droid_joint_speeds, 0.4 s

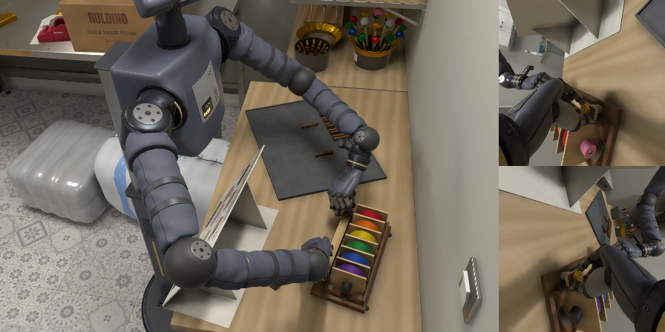R joints 73 53 -109 93 131 -38 -124, 477 -180 74, 37 23 -90, -52 86 0, 10, tips 15 28 124, 16 62 125, 6 43 72, -10 40 64, -21 39 58. L joints 43 25 -59 80 89 -68 -107, 502 22 74, 32 -30 -90, 68 73 0, 9, tips 15 -31 124, 15 -64 125, 6 -45 63, -10 -43 56, -22 -42 51. Torso joints 843. Base. Camera 569 -931 1170, -25 67 -69, 95 31 -4

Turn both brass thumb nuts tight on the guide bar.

[0.58, -0.08, -0.94, 0.47, -0.53, 1.28, 1.46, 1.00, 0.001, 0.013, -0.004, 0.001, -0.009, -0.005, 0.000, 0.000, -0.006, 0.000, 0.000, -0.006, 0.001, 0.002, -0.006, 0.00, 0.00, 0.00, 0.00, 0.00, 0.00, 0.00, 1.00, 0.000, 0.000, 0.000, 0.000, 0.000, 0.000, 0.000, 0.000, 0.000, 0.000, 0.000, 0.000, 0.000, 0.000, 0.000, 0.000, 0.000, 0.000, 0.000]
